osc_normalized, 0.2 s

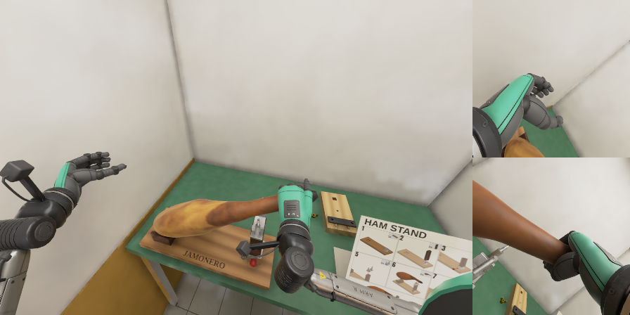R 391 -246 354, 57 -55 -61, 69 -7 72, 0, tips 23 41 119, 23 49 123, 5 44 121, -12 52 121, -28 89 109. L 531 225 450, 70 -68 -21, -70 -71 -4, 60, tips 15 -9 124, 21 -84 125, 4 -84 125, -12 -84 122, -27 -87 109. Base. Head -12 36. Camera 84 -20 743, 79 -17 -59, -21 -98 0

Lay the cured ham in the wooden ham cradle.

[-0.021, -0.045, -0.109, 0.056, -0.034, -0.006, 1.00, 0.000, 0.000, 0.000, 0.000, 0.000, 0.000, 0.000, 0.000, 0.000, 0.000, 0.000, 0.000, 0.000, 0.000, 0.000, 0.000, 0.000, 0.000, 0.000, 0.000, 0.000, -0.26, 0.000, 0.000, 0.000, 0.000, 0.000, 0.000, 0.000, 0.000, 0.000, 0.000, 0.000, 0.000, 0.000, 0.000, 0.000, 0.000, 0.000, 0.000, 0.000, 0.000]
